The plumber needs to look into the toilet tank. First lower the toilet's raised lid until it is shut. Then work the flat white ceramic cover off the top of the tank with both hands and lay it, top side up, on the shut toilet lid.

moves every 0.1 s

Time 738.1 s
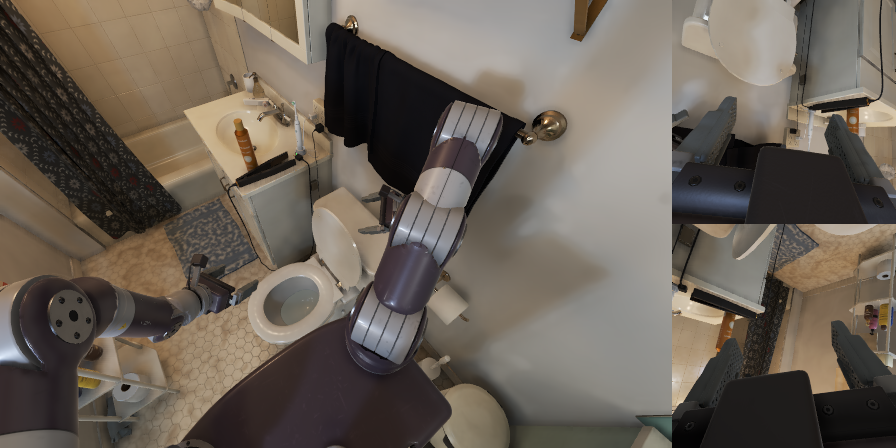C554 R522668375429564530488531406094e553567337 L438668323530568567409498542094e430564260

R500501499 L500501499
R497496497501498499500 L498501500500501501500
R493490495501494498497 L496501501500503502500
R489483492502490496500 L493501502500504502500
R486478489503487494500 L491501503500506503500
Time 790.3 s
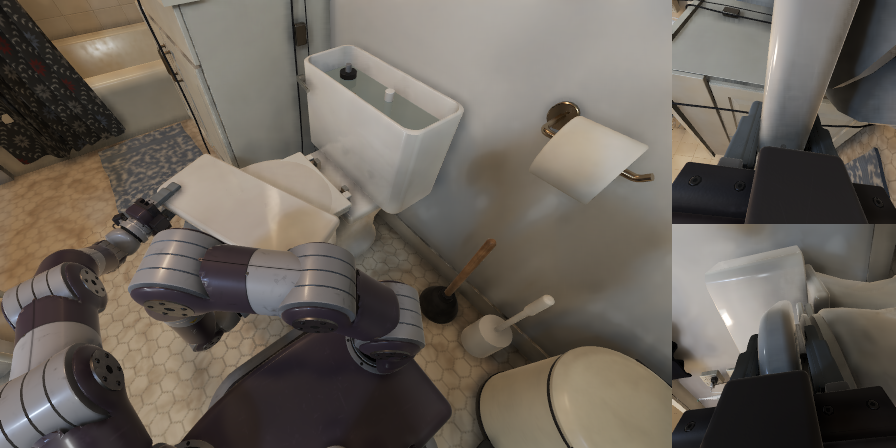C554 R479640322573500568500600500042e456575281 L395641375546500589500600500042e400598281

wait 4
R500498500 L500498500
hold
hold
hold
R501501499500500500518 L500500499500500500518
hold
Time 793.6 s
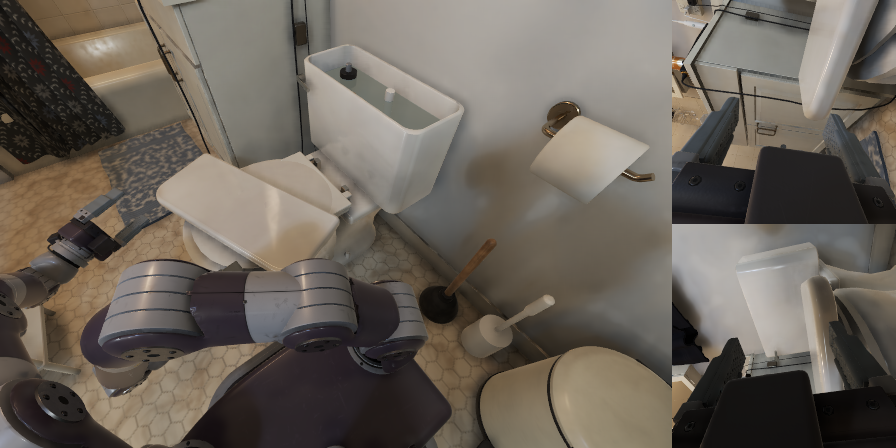C554 R458625303573500568500600500089e457571269 L382625350546500589500600500089e394580265

L500500500
hold
hold
hold
hold
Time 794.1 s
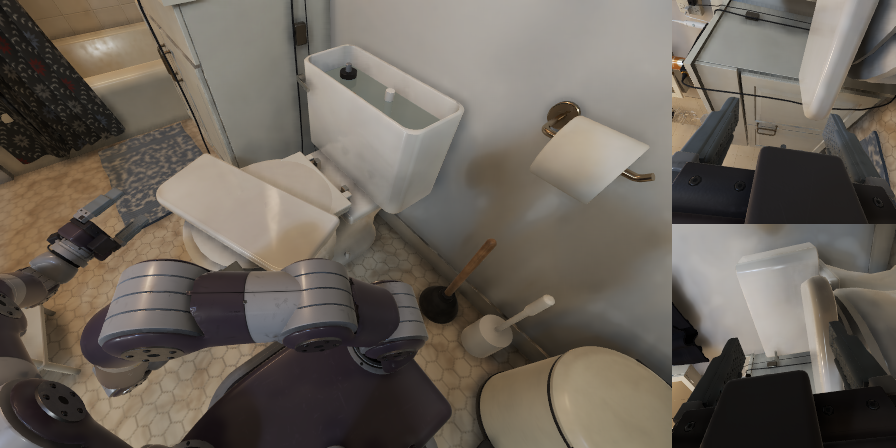C554 R458625303573500568500600500089e457571269 L382625350546500589500600500089e394580265

hold
hold
hold
hold
hold
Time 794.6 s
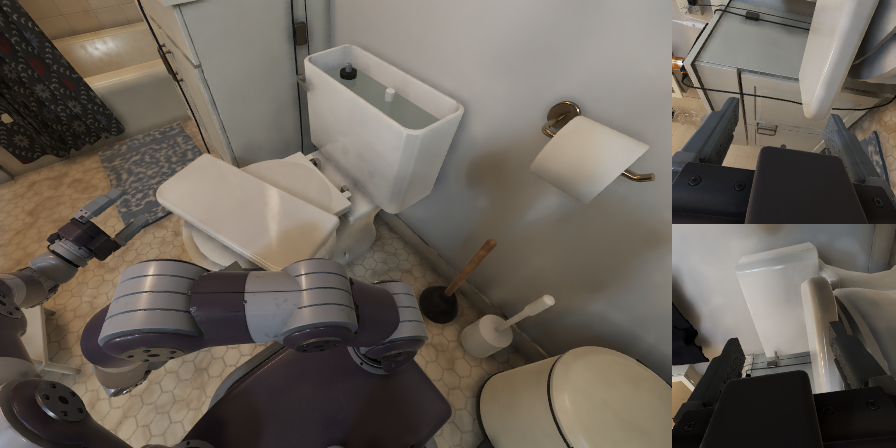C554 R458625303573500568500600500089e457571269 L382625350546500589500600500089e394580265

done
